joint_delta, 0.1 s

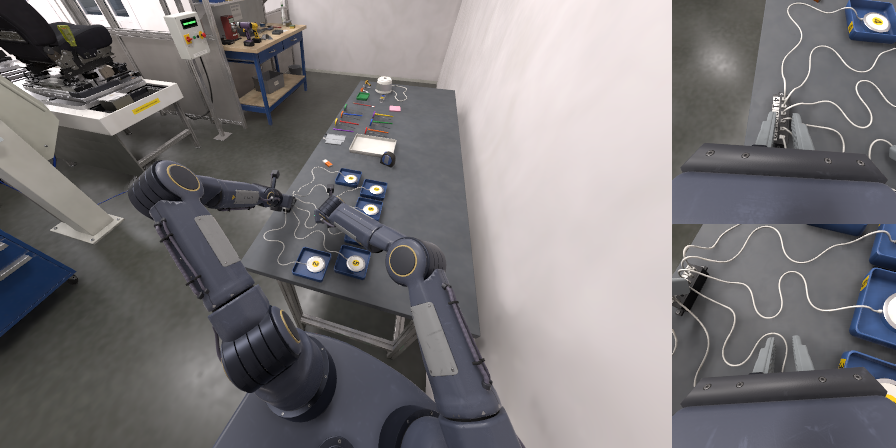R joints -40 91 23 38 116 -42 41, 558 348 25, 47 34 -82, 59 -81 0, 24. L joints 60 41 27 90 132 -6 3, 549 538 39, 66 12 -74, 18 -98 0, 22. Torso joints 540. Camera 41 40 699, 57 31 -76, 47 -88 0

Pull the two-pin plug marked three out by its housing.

R500507499496498503501500 L492510491491498504503499
